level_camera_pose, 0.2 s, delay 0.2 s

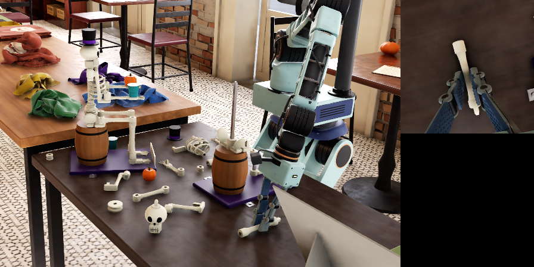R 188 715 1259, -25 96 -8, -58 -9 81, 15. Base. Camera 741, 2 36 93, 100 -4 0
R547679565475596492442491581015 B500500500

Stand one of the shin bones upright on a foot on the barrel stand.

R548669569483599497434491574014
